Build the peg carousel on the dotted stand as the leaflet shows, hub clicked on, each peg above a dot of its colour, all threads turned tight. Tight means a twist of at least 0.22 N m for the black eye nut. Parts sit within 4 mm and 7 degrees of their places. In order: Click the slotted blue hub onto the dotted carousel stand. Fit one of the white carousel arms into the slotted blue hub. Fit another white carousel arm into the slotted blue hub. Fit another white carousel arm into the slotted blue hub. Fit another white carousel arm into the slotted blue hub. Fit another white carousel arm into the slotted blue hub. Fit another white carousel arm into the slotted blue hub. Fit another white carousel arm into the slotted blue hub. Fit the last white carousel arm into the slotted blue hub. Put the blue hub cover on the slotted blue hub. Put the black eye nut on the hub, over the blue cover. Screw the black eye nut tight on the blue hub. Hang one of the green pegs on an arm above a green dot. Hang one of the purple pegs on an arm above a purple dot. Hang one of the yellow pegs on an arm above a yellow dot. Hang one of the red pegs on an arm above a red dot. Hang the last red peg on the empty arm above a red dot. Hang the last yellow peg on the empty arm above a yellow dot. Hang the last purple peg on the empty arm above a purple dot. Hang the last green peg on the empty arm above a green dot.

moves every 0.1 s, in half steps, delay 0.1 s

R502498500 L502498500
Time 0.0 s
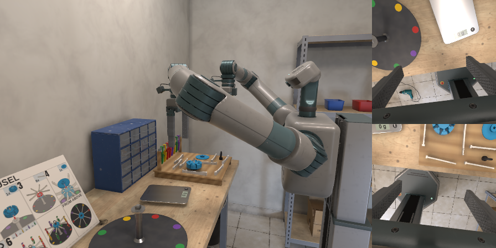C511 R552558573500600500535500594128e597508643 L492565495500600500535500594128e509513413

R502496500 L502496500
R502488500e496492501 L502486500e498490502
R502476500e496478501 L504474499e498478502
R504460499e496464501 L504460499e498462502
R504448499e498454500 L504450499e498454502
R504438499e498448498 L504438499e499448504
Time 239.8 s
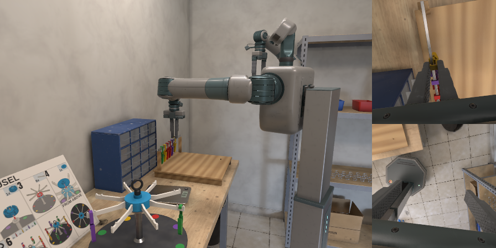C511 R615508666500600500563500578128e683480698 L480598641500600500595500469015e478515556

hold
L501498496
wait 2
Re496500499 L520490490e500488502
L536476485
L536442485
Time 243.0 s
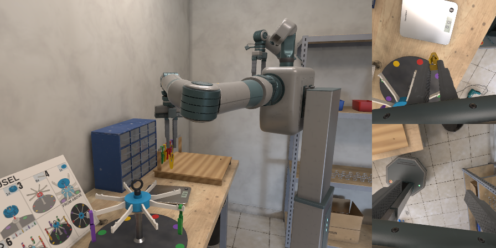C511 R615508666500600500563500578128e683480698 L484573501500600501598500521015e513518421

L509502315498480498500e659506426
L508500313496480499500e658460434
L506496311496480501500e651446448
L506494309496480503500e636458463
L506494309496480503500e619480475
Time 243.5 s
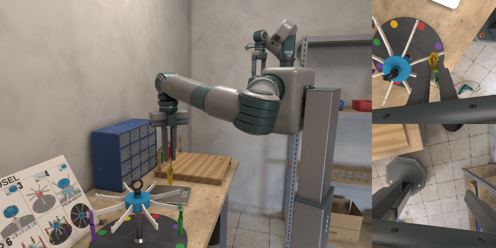C511 R615508666500600500563500578128e683480698 L485574467501600502594499534015e546520405

L506498313496480501500e599494483
L505504336498482500500e572500492
L505516367498484500500e550502494
L500536408e532508498
L498564439496494501500e514514499
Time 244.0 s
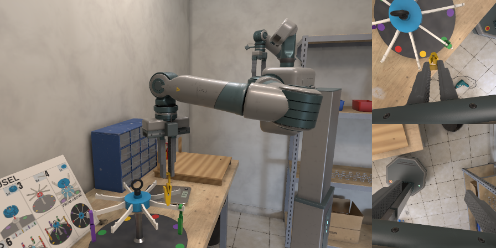C511 R615507666500600500563500578128e682480698 L485574428500600501588499548015e566518402

L491584465e504524501
L488602478e494530503
L485600487
L486590491
L491566494
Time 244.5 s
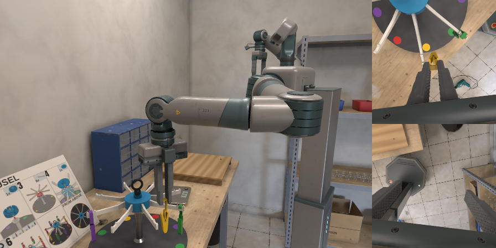C511 R615508666500600500563500578128e683480698 L483591419501600500587499550015e566523402

L495546495
L497524496
hold
hold
hold
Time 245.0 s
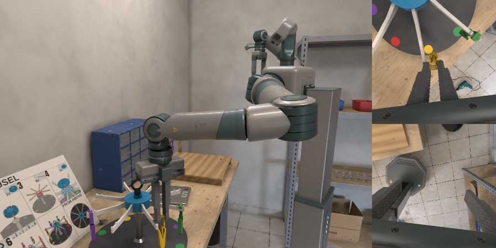C511 R615508666500600500563500578128e683480698 L482602418500600500587500550015e565525402

hold
hold
L504498501
L505498503
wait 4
L500498498
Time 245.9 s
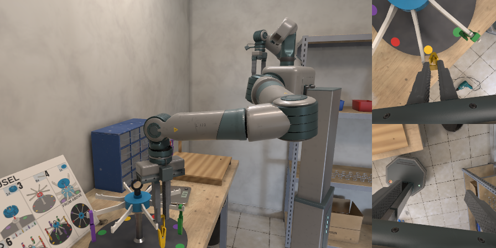C511 R615508666500600500563500578128e683480698 L482602418500600500587500550015e565525402

L495498497
L493498495
L493500493
L493500493
L493498493
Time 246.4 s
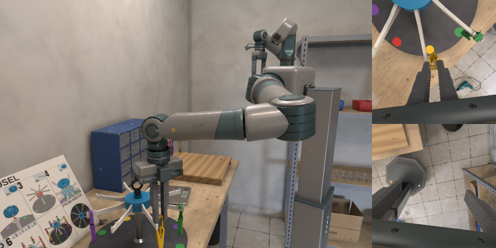C511 R615508666500600500563500578128e683480698 L480602418500600500587500550015e564524402

L493498493
L493498493
L493498493e494510501
L495500493500502500500e494510501
L495502495e496508501
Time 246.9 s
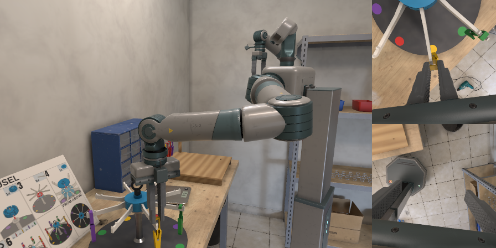C511 R615508666500600500563500578128e683480698 L479602416500600500587500550015e562524403

L500504498e496504501
L500506500e498502500
L502508500
L502508500
L504508499
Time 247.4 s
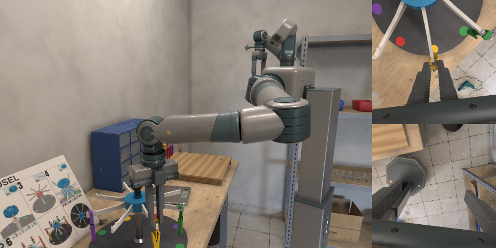C511 R615508666500600500563500578128e683480698 L478603416500600500587500549015e561526403

L504506499
hold
hold
hold
L502498500500500500521
hold
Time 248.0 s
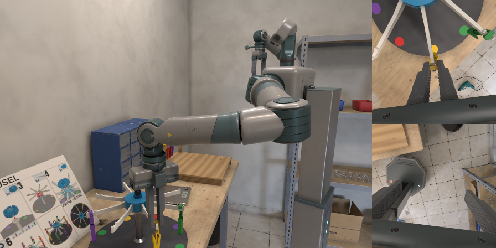C511 R615508666500600500563500578128e683480698 L478605416500600500587500549015e561526403

hold
hold
L502494502
L503478504
L502458512
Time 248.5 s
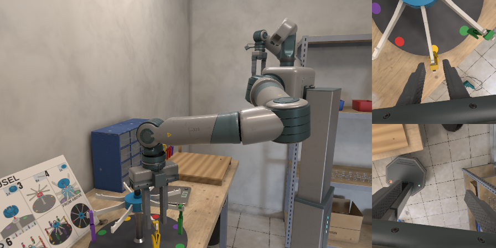C511 R615508666500600500563500578128e683480698 L478604416500600500587500549036e561526403

L503446534500504500500
L501442559500506500500
L502446591500510500500e480490502
L500450614500512500500e466494505
L499454629500514500500e456498506
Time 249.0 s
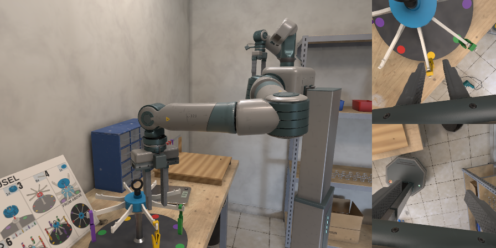C511 R615508666500600500563500578128e683480698 L477594427500600500589500546036e559523403

L500458635502516500500
L500462636502516500500
L501470638502516500500
L501482638502516500500e413492525
L501490640502516500500e406494531
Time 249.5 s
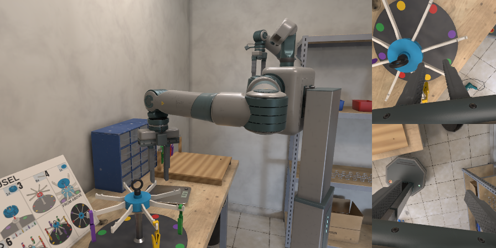C511 R615508666500600500563500578128e683480698 L477586455500600499593501536036e548521405

L501498640502516500500e396494541
L499498643502516500500e391488546
L499500643502518500500e384484555
L501500640502518500500e384486563
L501500640502516500500
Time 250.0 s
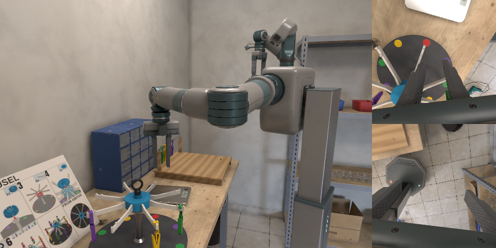C511 R615508666500600500563500578128e683480698 L476586484500600500597500524036e526519413

L501500640502516500500
L501500642502516500500
L501500642500516500500
L499500643500516500500
L499500643502516500500
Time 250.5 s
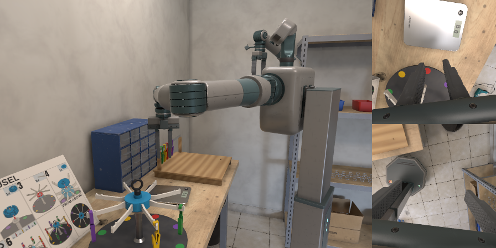C511 R615508666500600500563500578128e683480698 L476586511500600499599500514036e501515430

L499500641502516500500
L501500640502516500500e413484627
L501500640502516502500
L501500640502516502500
L499500641502516502500
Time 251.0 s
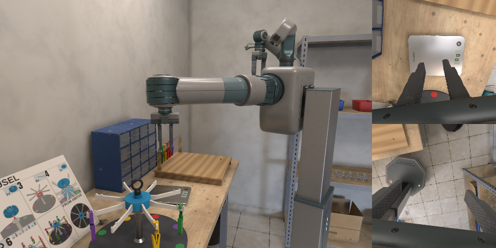C511 R615508666500600500563500578128e683480698 L475587544500600500600500501036e481512456

L499500641502518500500
L499500641502518500500e455494647
L501500640500516500500e464492648
L501500640500516502500e473490644
L501500640502516502500
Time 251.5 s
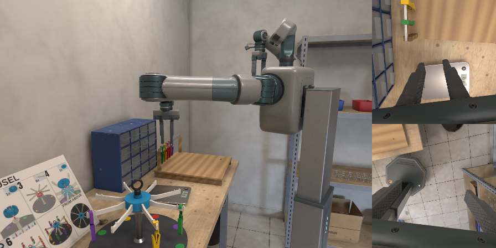C511 R615508666500600500563500578128e683480698 L474587573501600499599499489036e470510486

L499500641502516502500
L497498641502516502500
L499500639502516502500
L498502637502516502500
L500506626502514502500
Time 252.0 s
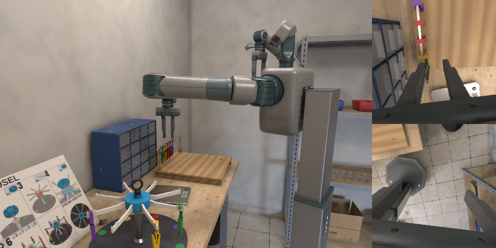C511 R615508666500600500563500578128e683481698 L473588603500600499597500477036e468510516

L499512610502512502500e520512614
L499522578502510502500e516516584
L499530549e511518557
L500526520
hold
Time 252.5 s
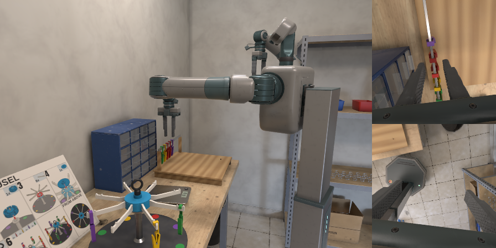C511 R616508667500600500563500578128e683480698 L474592622500600500595500470036e471513537

L498502498
L500500498500500500500
hold
hold
hold
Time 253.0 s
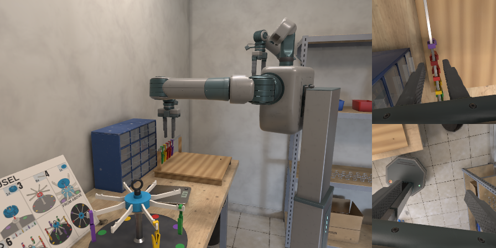C511 R615508666500600500563500578128e683480698 L473593623500600500595500470036e471514538

L499520494
L498540492
L500546492
L501534496
L502518498
